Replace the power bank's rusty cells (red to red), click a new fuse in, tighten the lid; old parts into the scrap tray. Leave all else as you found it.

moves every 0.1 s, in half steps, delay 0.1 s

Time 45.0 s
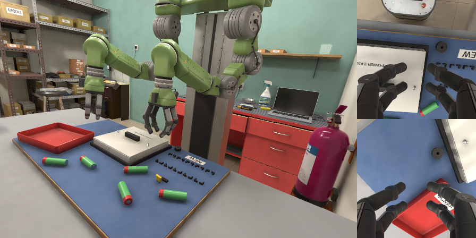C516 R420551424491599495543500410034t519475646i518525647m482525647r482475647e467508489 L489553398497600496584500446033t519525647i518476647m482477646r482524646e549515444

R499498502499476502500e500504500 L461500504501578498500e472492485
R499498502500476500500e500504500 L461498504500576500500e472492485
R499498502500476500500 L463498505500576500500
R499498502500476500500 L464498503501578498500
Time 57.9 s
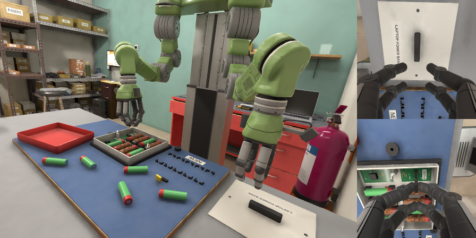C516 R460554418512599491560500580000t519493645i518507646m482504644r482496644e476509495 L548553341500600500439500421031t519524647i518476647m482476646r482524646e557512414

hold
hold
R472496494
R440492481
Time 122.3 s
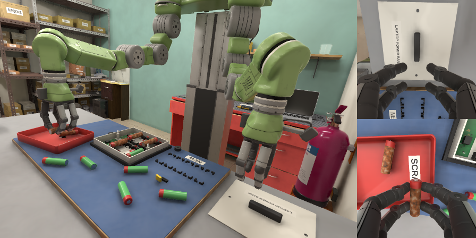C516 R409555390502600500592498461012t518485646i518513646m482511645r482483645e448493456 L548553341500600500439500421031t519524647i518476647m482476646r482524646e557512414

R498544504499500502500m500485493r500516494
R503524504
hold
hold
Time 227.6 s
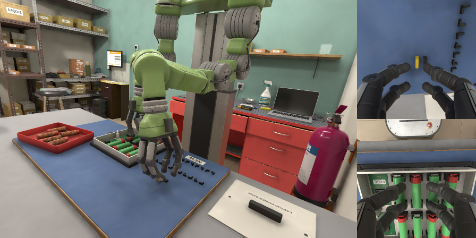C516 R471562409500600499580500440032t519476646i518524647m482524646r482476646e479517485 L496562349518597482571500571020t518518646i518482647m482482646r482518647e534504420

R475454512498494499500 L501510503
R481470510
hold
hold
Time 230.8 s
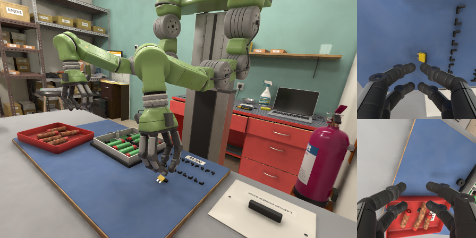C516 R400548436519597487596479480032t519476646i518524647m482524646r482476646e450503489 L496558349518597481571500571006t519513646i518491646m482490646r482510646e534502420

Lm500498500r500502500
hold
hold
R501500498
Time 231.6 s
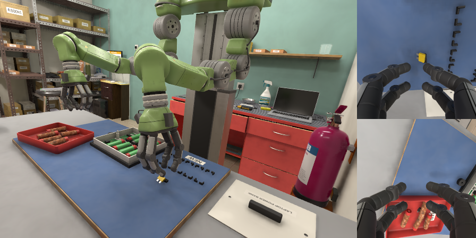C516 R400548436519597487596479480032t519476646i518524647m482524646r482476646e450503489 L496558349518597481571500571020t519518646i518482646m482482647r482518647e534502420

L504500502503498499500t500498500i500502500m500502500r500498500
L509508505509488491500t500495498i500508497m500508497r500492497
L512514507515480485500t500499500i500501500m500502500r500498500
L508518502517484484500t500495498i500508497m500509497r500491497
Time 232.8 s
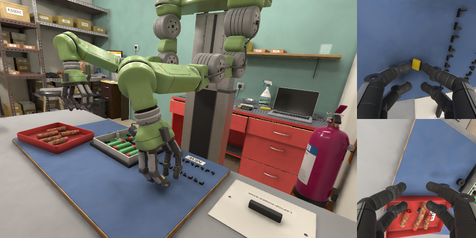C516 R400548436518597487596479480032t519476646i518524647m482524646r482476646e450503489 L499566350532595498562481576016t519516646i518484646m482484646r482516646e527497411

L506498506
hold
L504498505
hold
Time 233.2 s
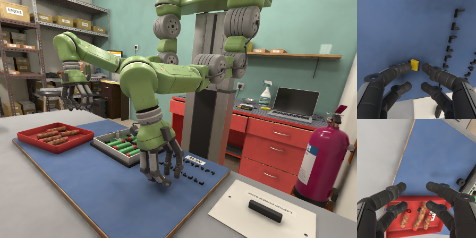C516 R400548436519597487596479480032t519476646i518524647m482524646r482476646e450503489 L499565351532595498562481576016t519516646i518484647m482484646r482516646e528498412

L503498504
hold
hold
hold
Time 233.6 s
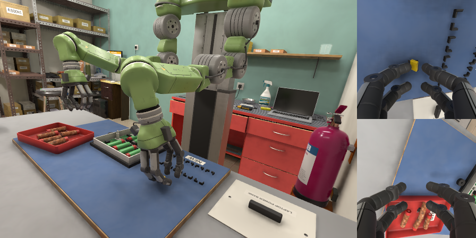C516 R400548436519597487596479480032t519476646i518524647m482524646r482476646e450503489 L499565351532595498562481576016t519516646i518484647m482484646r482516646e528498413

L504498502
L505498503i500501500
L506498501
L505498498
L505500498
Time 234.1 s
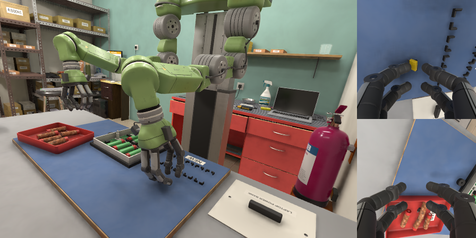C516 R400548436519597487596479480032t519476646i518524647m482524646r482476646e450503489 L500565352532595498562481576016t519516646i518483647m482484646r482516646e529498413

L505500498
L507500499
L507500499
hold
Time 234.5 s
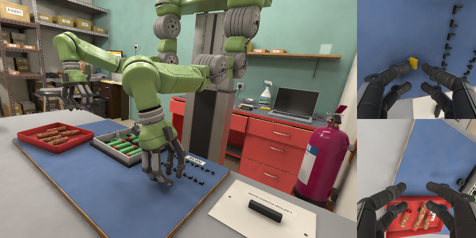C516 R400548436519597487596479480032t519476646i518524647m482524646r482476646e450503489 L500565351532595498562481576016t519516646i518484647m482484646r482516646e529498413

hold
hold
L500498500i500501499
L500498500496500503500
L498500504488500509500
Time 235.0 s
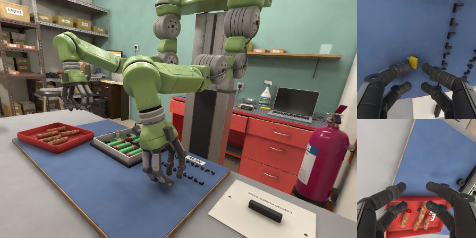C516 R400548436519597487596479480032t519476646i518524647m482524646r482476646e450503489 L501565351532595498562481576016t519516646i518484647m482484646r482516646e529498412

L498500508481500515500
L501498510476500519500i500499501
L501498510475500521500
L502500508479500518500
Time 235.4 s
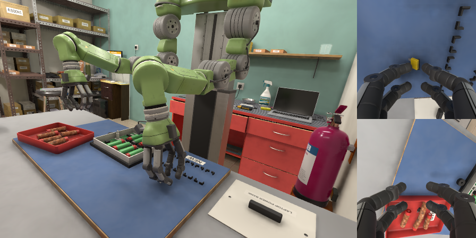C516 R400548436519597487596479480032t519476646i518524647m482524646r482476646e450503489 L500565351522596486563497578015t519516646i518485646m482484646r482516646e535503420

L502502505483500516500
L501502503489500508500
L502500501496500503500
hold
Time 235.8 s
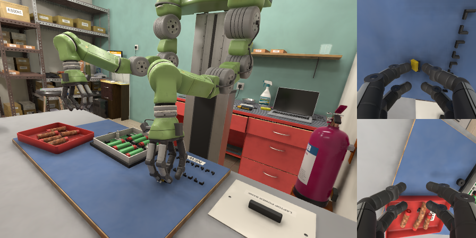C516 R400548436519597487596479480032t519476646i518524647m482524646r482476646e450503489 L500566352512596473562514577016t519516646i518484647m482484646r482516646e541508428

hold
L500500500506500494500
L498500499512500491500
L496500498515500490500
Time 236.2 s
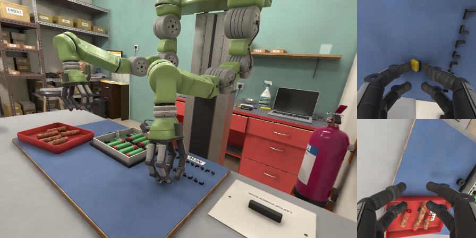C516 R400548436519597487596479480032t519476646i518524647m482524646r482476646e450503489 L500566352512596474562513577016t519516646i518484647m482484646r482516646e540508427

L501502498515500490500
L500500500508500493500
L502498501
hold
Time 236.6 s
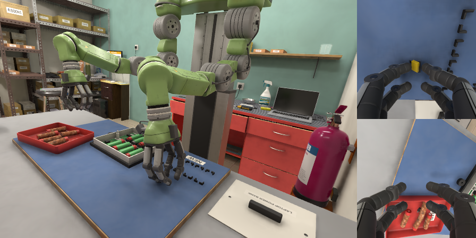C516 R400548436518597487596479480032t519476646i518524647m482524646r482476646e450503489 L499566352520597484563500578016t519516646i518484647m482484646r482516646e536504422

hold
hold
hold
Lt500497500i500503500m500502500r500498500
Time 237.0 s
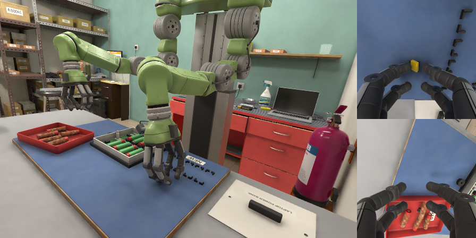C516 R400548436518597487596479480032t519476646i518524647m482524646r482476646e450503489 L499566352520597484563500578016t519516646i518484647m482484646r482516646e536504422

Lt500495500i500506500m500504500r500495500
hold
Lt500495500i500500499m500505500r500495500
Lt500495500m500505500r500495500
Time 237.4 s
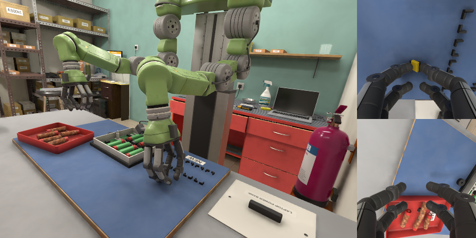C516 R400548436519597487596479480032t519476646i518524647m482524646r482476646e450503489 L499566351520597484563500578009t519512647i518486647m482487646r482513647e536504422

Lt499500500r500495500
Lt500501500m500505500r500495500
Lm500505500r500495500
Lt500497499i500502499m500502499r500498499
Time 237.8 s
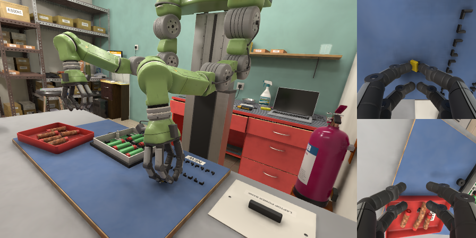C516 R400548436518597487596479480032t519476646i518524647m482524646r482476646e450503489 L499566352520597484563500578009t518510647i518485646m482492647r482507647e536504422

Lt500493497i500508497m500507496r500492496
hold
Li500506498m500506497r500494497
Lt500496499r500494497
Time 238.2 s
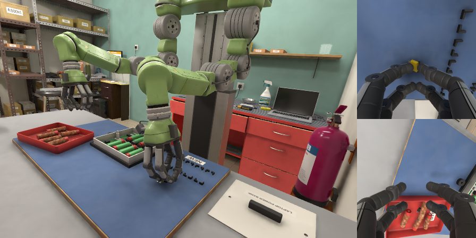C516 R400548436518597487596479480032t519476646i518524647m482524646r482476646e450503489 L499566352520597484563500578005t518508646i518487645m482493646r482506646e536504422

hold
Li500506498
Li500507498m500507497r500493497
hold
L502498501
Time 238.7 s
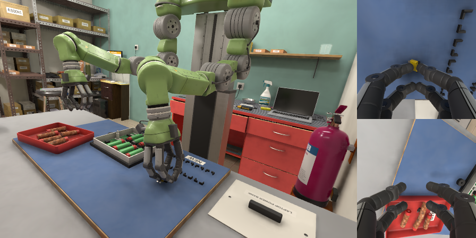C516 R400548436518597487596479480032t519476646i518524647m482524646r482476646e450503489 L499566352520597484563500578003t518507646i518487645m482493646r482505646e536504422

hold
L502498501t500495498i500508497m500508496r500491496
L502496501t500497499i500506498m500506498r500494498
L502494501
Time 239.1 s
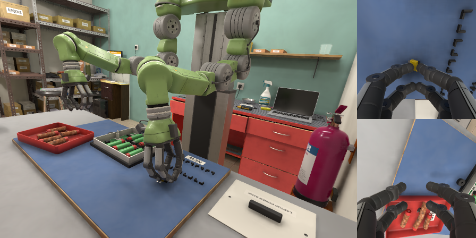C516 R400548436518597487596479480032t519476646i518524647m482524646r482476646e450503489 L499566352520597484563500578003t518507646i518488646m482494646r482505646e536504422

L502494501
L501492503t500496499m500507497r500493497
L501492503
L502490501
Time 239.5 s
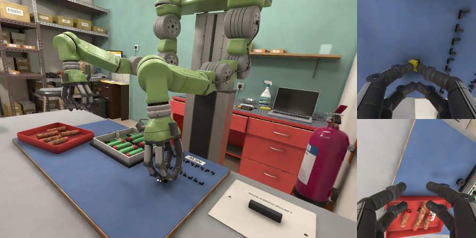C516 R400548436518597487596479480032t519476646i518524647m482524646r482476646e450503489 L499565352520597484563500578003t518507646i518488646m482493646r482506646e536504422

L502490501
L502490501
L502490501
hold
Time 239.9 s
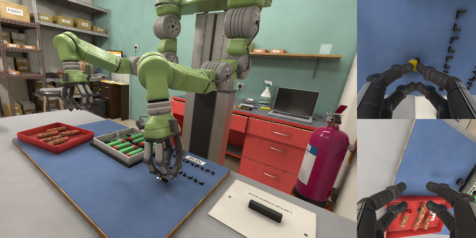C516 R400548436518597487596479480032t519476646i518524647m482524646r482476646e450503489 L499563352520597484563500578003t518506646i518487646m482493646r482506646e536503422

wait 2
L502498501
R502496501e497492496 Le497508496
Re495496497 L502496501e497514496
Re496506495 Le497516496
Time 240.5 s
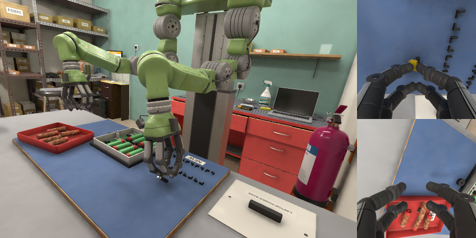C516 R400548436519597487596479480032t519476646i518524647m482524646r482476646e450502489 L499562352520597484563500578003t518506646i518487646m482493646r482506646e536503422

Re496508495 Le497514496
Re496504495 Li500508497e497508496
Re496502495 Le497504496
Re496502495 Le497502496
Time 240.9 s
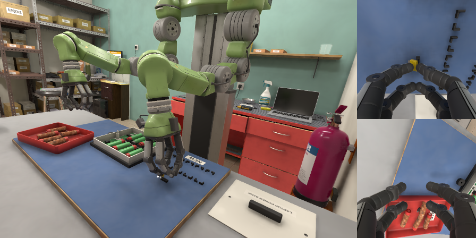C516 R400548436519597487596479480032t519476646i518524647m482524646r482476646e450504489 L499562352520597484563500578003t518506646i518487646m482493646r482506646e536506422

Re495502497 Le497502496
hold
hold
hold
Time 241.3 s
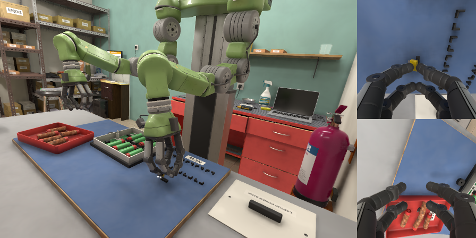C516 R400548436519597487596479480032t519476646i518524647m482524646r482476646e450504488 L499562352520597484563500578003t518506646i518487646m482493646r482506646e536507422

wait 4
Lm500506497r500494497
Lm500505497r500495497
Lt500497499m500506497r500494497
Lm500505497r500495497
hold
Lm500506498r500494498
Lm500505498r500495498
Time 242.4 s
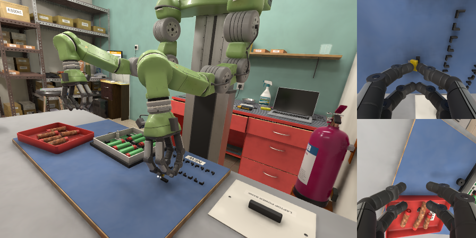C516 R400548436519597487596479480032t519476646i518524647m482524646r482476646e450504488 L499562352520597484563500578003t518507647i518488646m482493645r482506645e536507422

Li500507497m500506498r500494498
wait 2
L503498504
L506498506 B503500500
L509498512 B506500500
L512500516 B509500500
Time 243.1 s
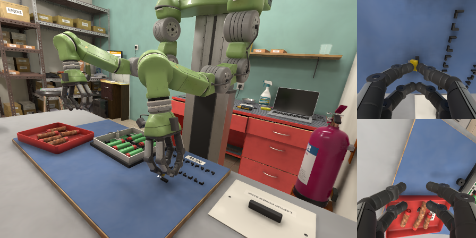C516 R400548436518597487596479480032t519476646i518524647m482524646r482476646e450504488 L500562352520597484563500578003t518507647i518488646m482493646r482506646e536507422

L513504518 B511500500
L515500519 B513500500
L518498521 B514500500
L518498521 B513500500
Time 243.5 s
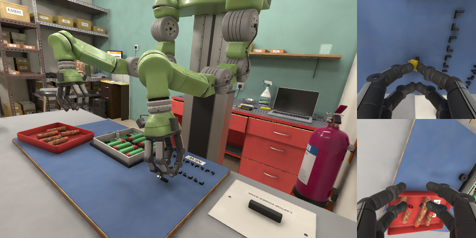C516 R397548432519597487596479480032t519476646i518524647m482524646r482476646e447504484 L499562352520597483563500578003t518507647i518488646m482493646r482506646e536508422

L515500519 B511500500
L512498516 B509500500
L509498512 B506500501
hold
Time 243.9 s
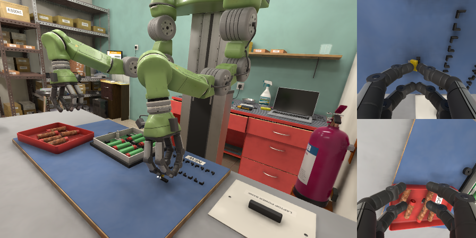C516 R394548428519597487596479480032t519476646i518524647m482524646r482476646e444504481 L499562351520597483563500578003t518507647i518488646m482493646r482506646e536509421

hold
hold
L502498501504500497500
L503498499509500496500
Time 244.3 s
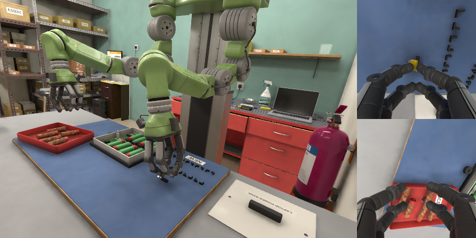C516 R394548428518597487596479480032t519476646i518524647m482524646r482476646e444504480 L500562352520597484563500578003t518507647i518488646m482493646r482506646e536509421

L501498498514502494500
L502496496518502492500
L502494496522500489500
L504494497527500487500
